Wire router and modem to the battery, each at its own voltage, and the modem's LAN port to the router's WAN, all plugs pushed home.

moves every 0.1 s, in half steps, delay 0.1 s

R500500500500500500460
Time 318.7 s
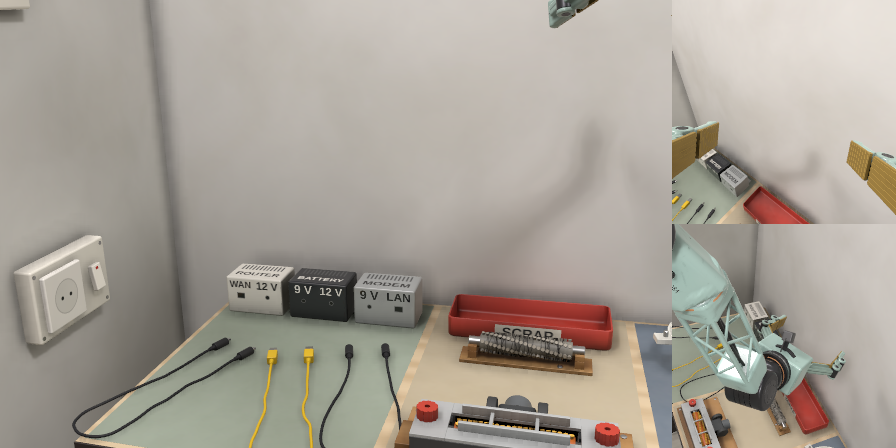C518 R590513492470537588595511528176e603375370

R488508500496500501460
R468520502489500504460
R440536503481500506460
R420548505473498507460
R405552505469500506460
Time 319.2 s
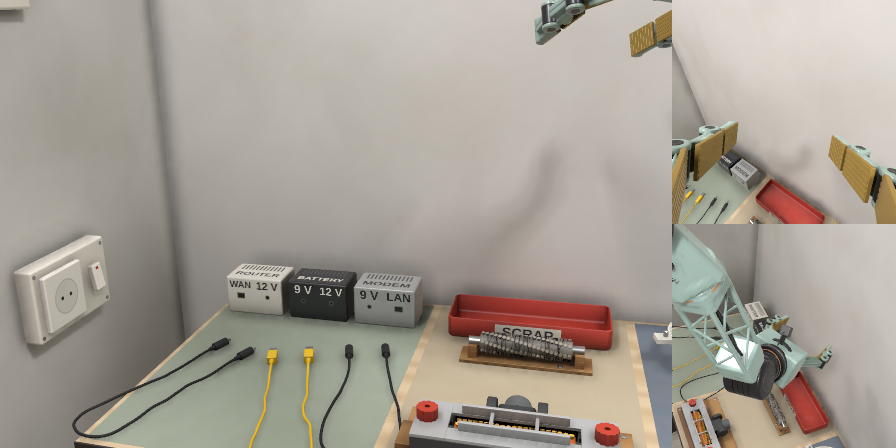C518 R579520493467546583595519527120e597375372

R403554504469500506460
R399554503468502504460
R401554504468502502460
R397552505469504500469
R399550504471506499500
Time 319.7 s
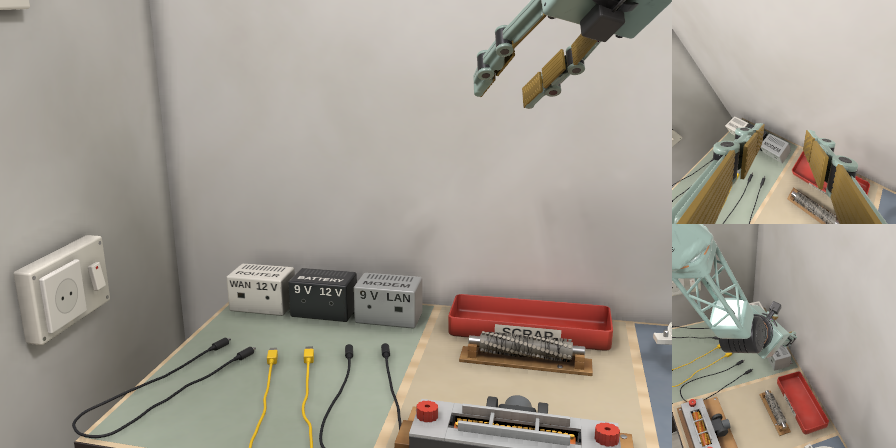C518 R552535495468566568594528517048e582377377

R399552504473506499500
R399552503475508497500
R399552504479510494500
R399552504480512493500
R413546504482510493500
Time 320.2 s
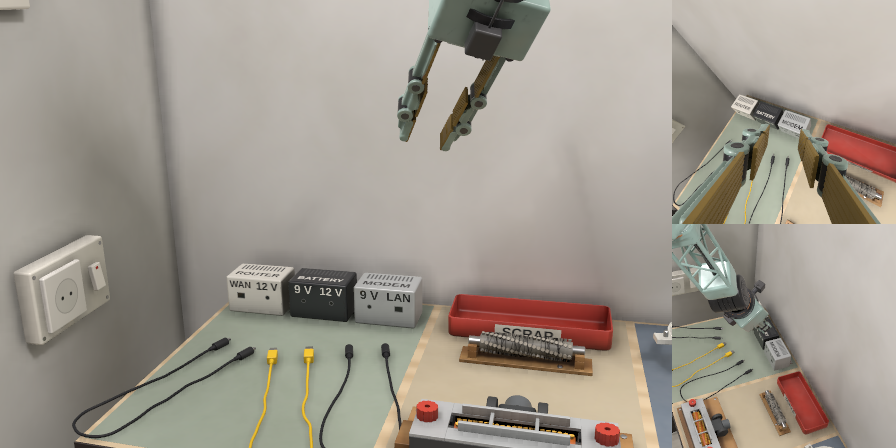C518 R525549497477581554596527502046e563384385

R433536502487508494500
R445528502491508496500
R447530502493508495500
R432540505493510493500
R417550503492514491500
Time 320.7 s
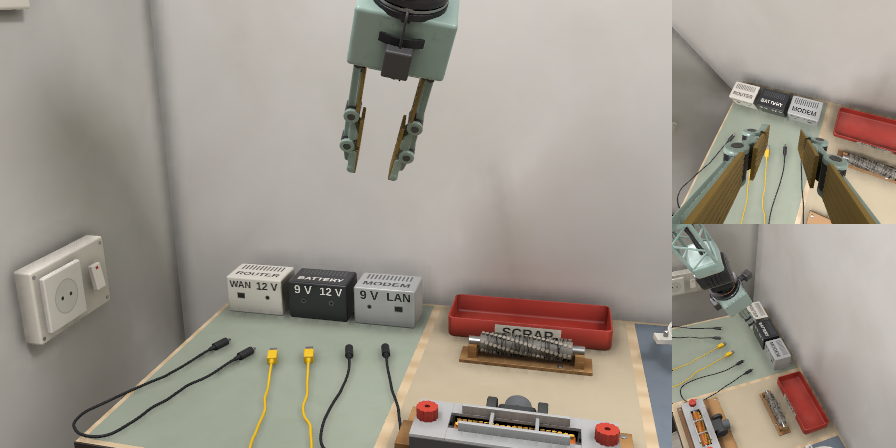C518 R508558497486587547597520491046e548391391

R406558507492518489500
R406558507494518487500
R406560507495518487500
R406564507500520488500
R410566507502520487500
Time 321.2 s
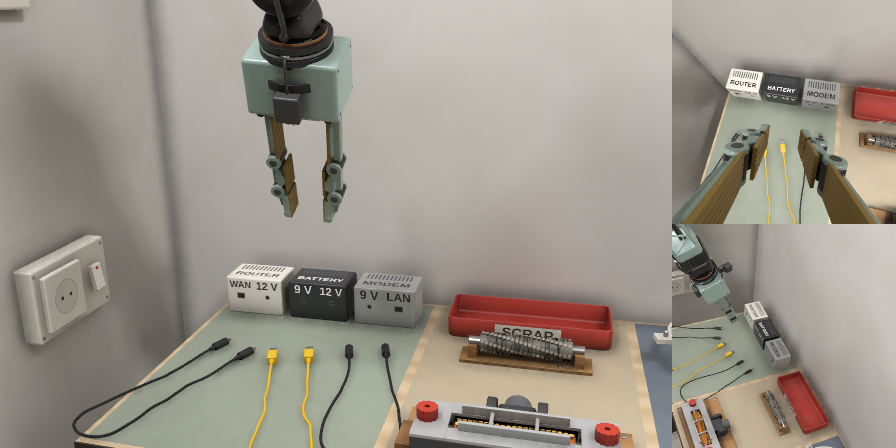C518 R483575499505591541596508472046e521408399

R412568508504520487500
R412570508508520488500
R414572506510520490500
R416574506512522490500
R416576507512522490500
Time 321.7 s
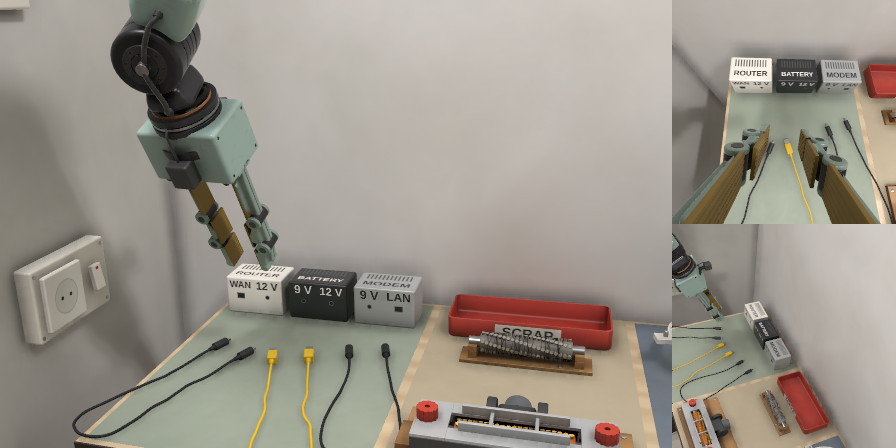C518 R460594501524588542588498453046e494434404

R418576507515520491500
R422574506517518495500
R434564504518516497500
R450550505516512497500
R472526503
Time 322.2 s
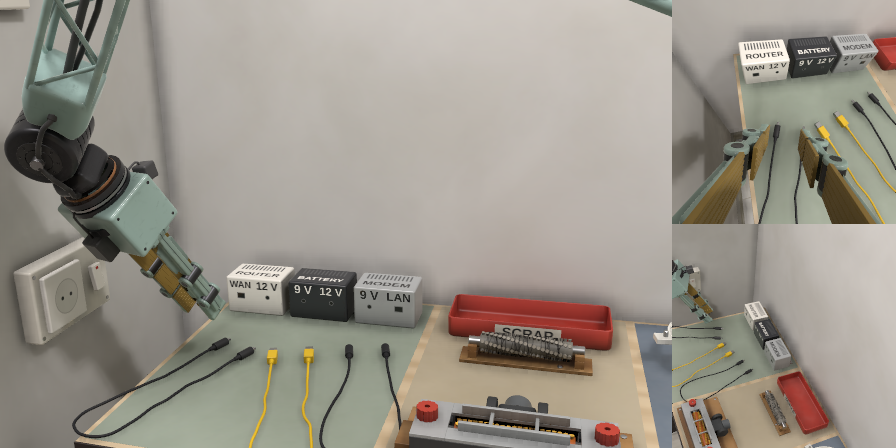C518 R442611502538581545578498438046e474463404

R490510502506500501500
hold
hold
R508514511500498502475
R516526519
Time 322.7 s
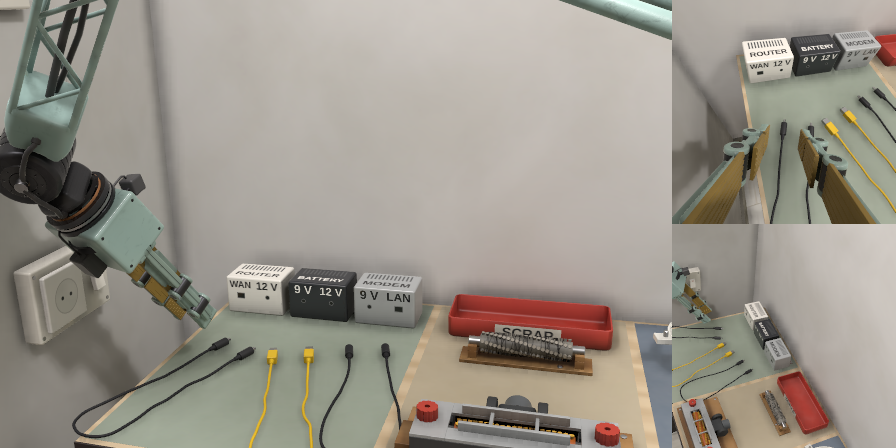C518 R441613503537580548578500438044e472465404

R524542528
R524544530500500500500
R519542527
R513538518
R508530511
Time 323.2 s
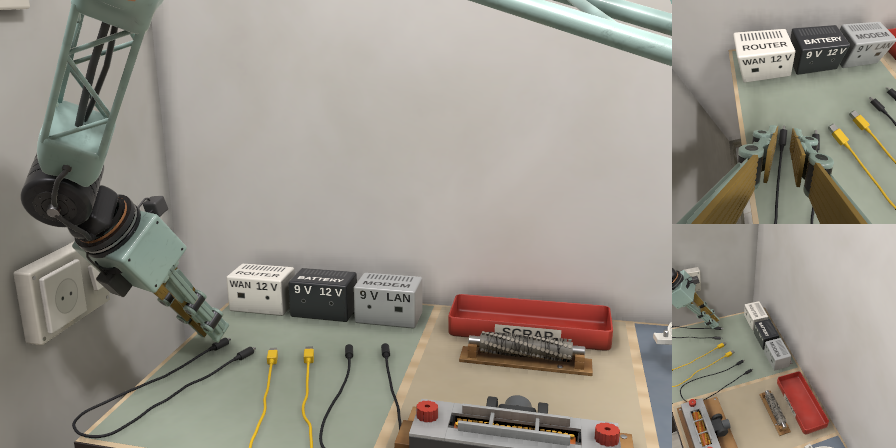C518 R446624509538580547578499438021e474474410

R508526509
R505518505
hold
hold
R500498500500500500479
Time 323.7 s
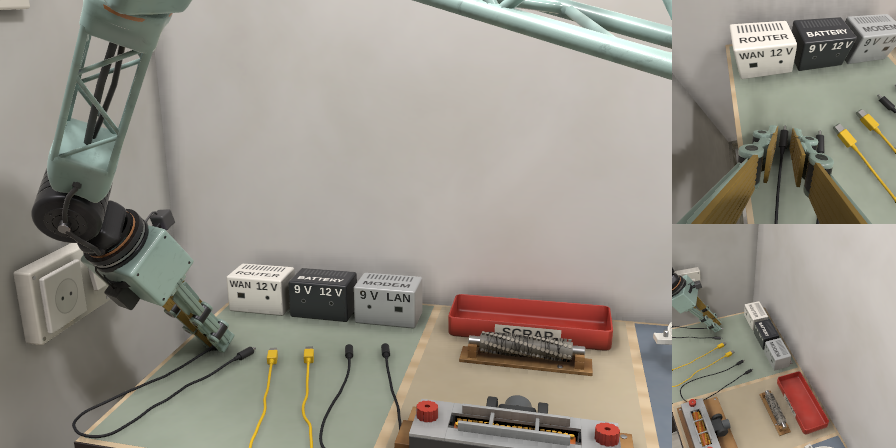C518 R447628510538580547578500438021e474477412

hold
hold
hold
hold
hold
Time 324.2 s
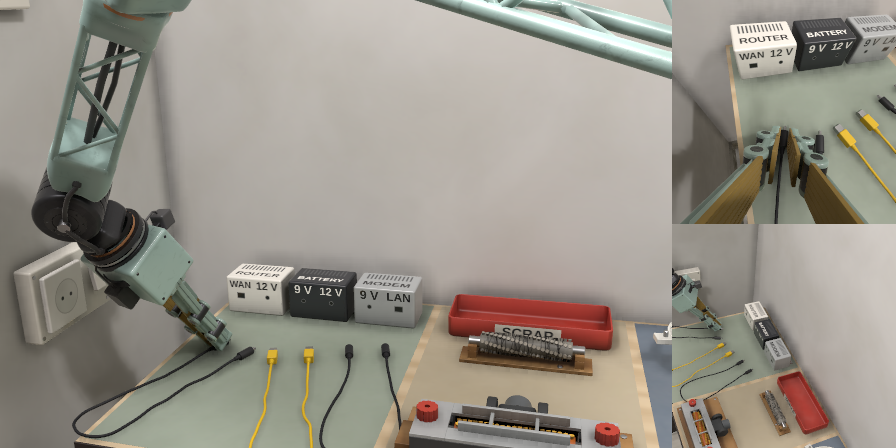C518 R447628510538580547578500438012e474477412

hold
hold
R500478502
R505458505500498500500
R515458516498488500500
R528478529498476500500
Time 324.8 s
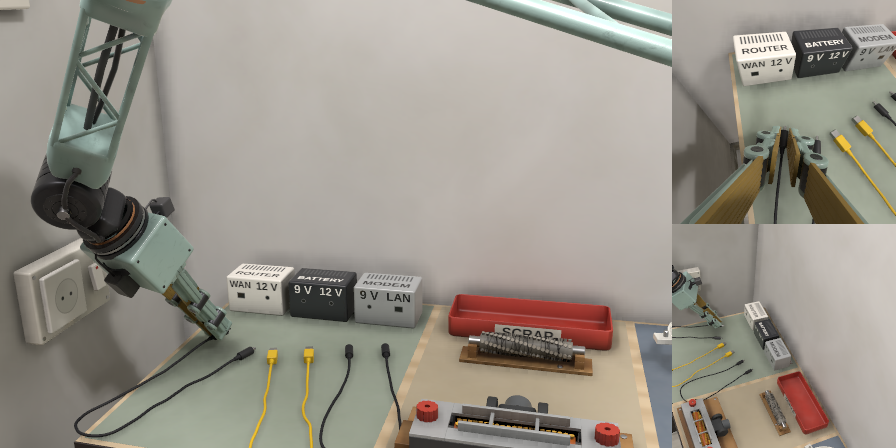C518 R448621512536580549581500441011e476470411

R540492539500468500500
R540496541500464502500
R538500542500464502500
R531502537498468500500
R525500538500480500500
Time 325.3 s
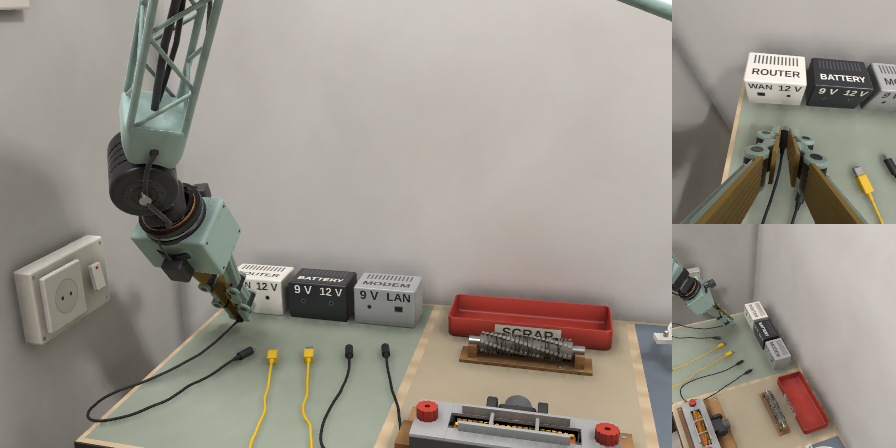C518 R458621522519580557595500468011e489461417

R524500542500492500500
R518504543
R513502538
R507500525
hold
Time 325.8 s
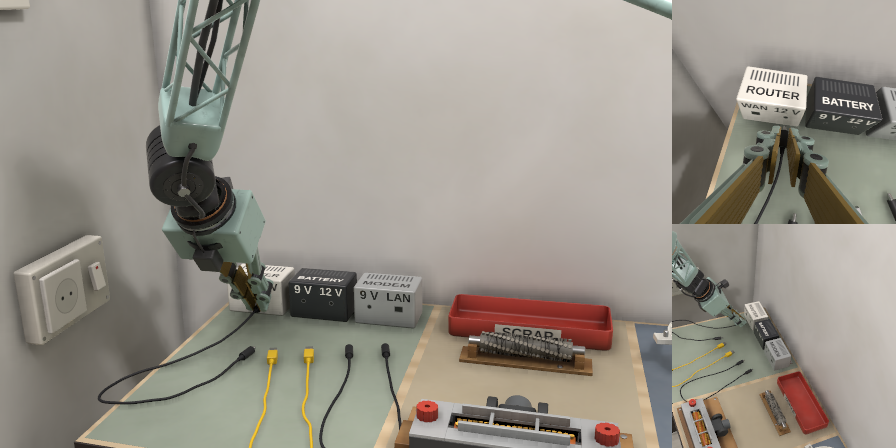C518 R463621532518580557596499471011e494463423

hold
hold
R499498506
R501498514498500500500
R503500516
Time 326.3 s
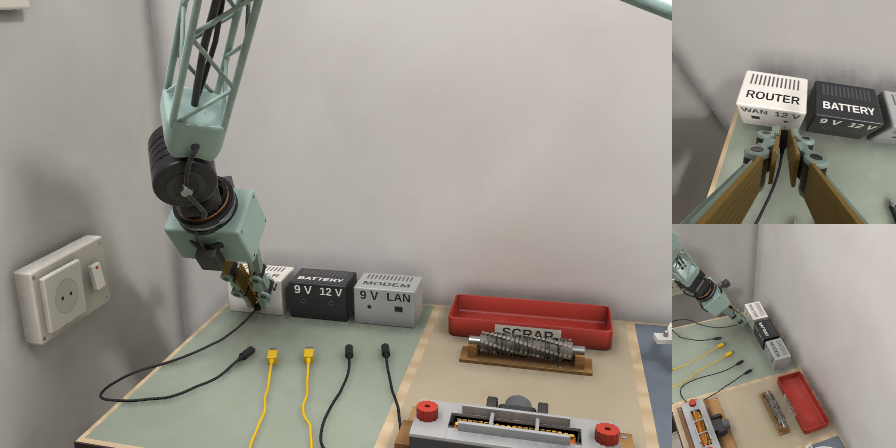C518 R462621533518580558596499472011e494464423

R504500511
R504500509
R503500508
R501500508
hold
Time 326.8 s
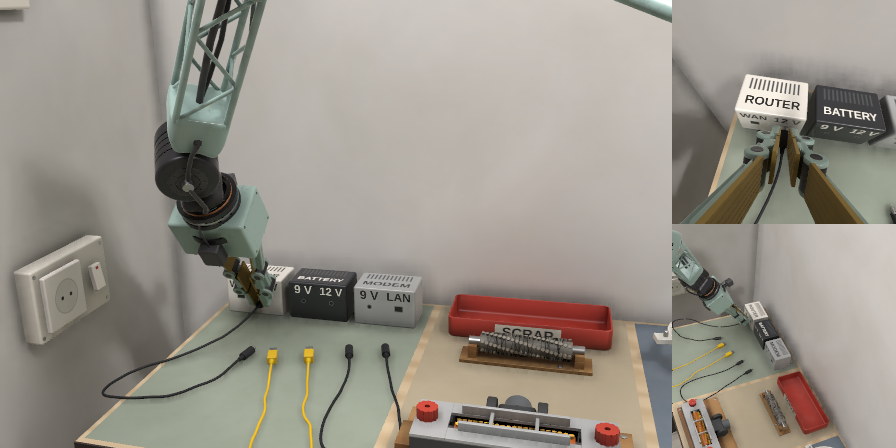C518 R463621535517581557596499472011e495464424

R501500506
hold
hold
R504500509500500500500
R504500511
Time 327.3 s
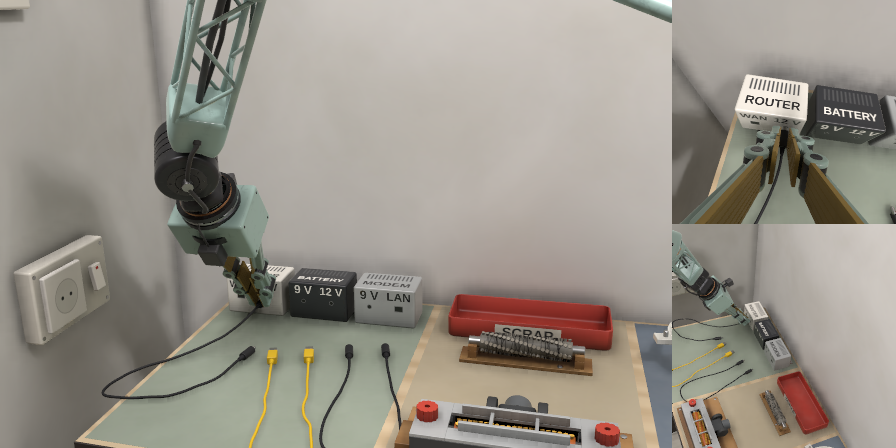C518 R463621535517581556596499471011e495464424

R505500515
R506500519
R506500523
R506500523
R506500523
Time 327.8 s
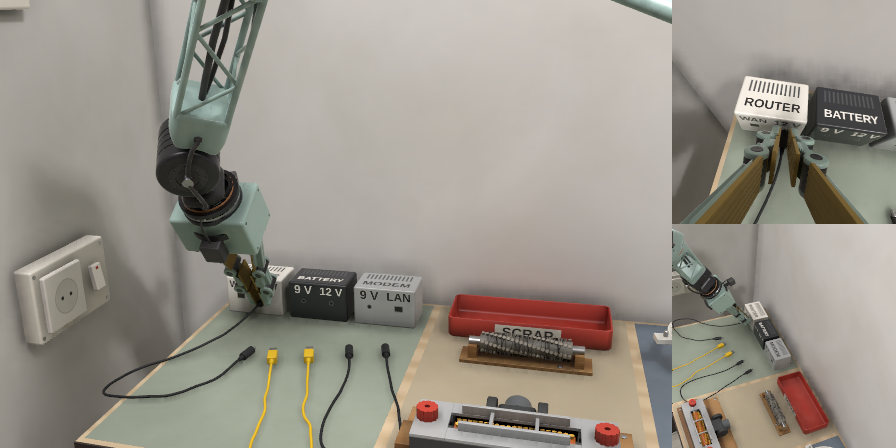C518 R463621537517581556596500472012e496465425

hold
R505500513
R501500506
R500500502
R502500498
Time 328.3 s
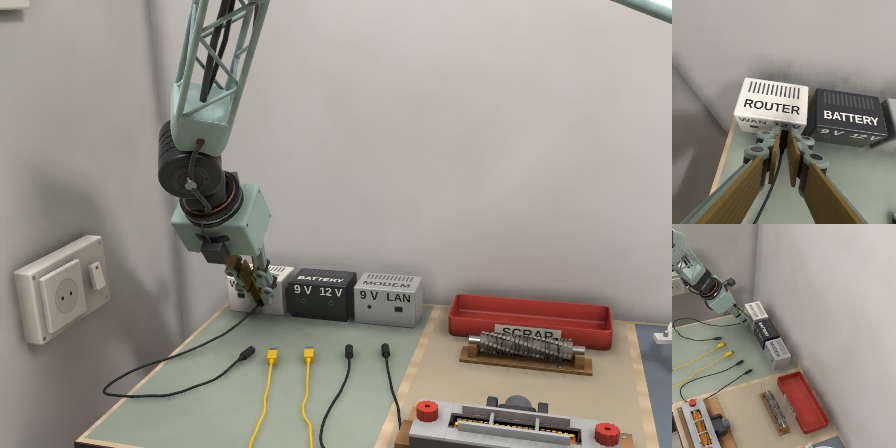C518 R463621537517580557596500472011e496465425

hold
hold
R505500507
R506500513
R508500519
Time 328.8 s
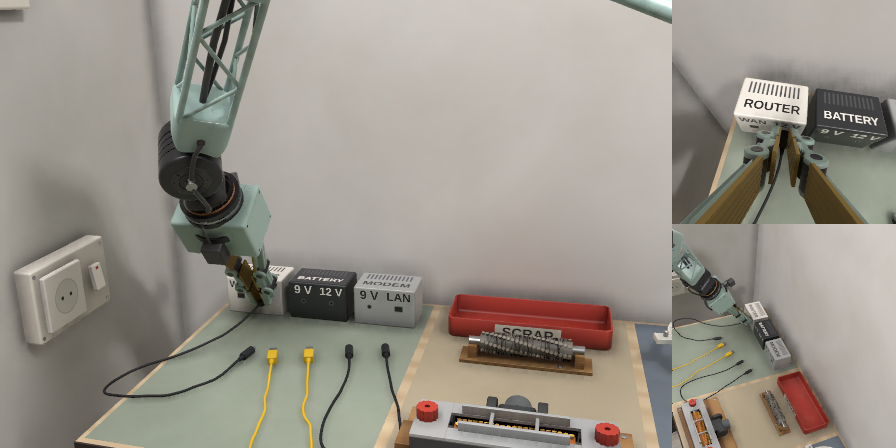C518 R463621537517581556596500471011e496465425

R508500523
R506500523
hold
R503500516
R501500508
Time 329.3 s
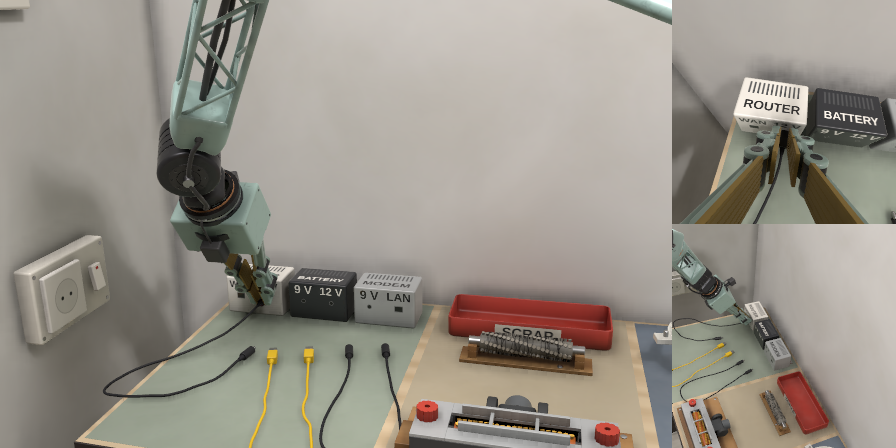C518 R463621537517581556596500472011e496465425

R500500502
R500500500
R502500500
hold
hold
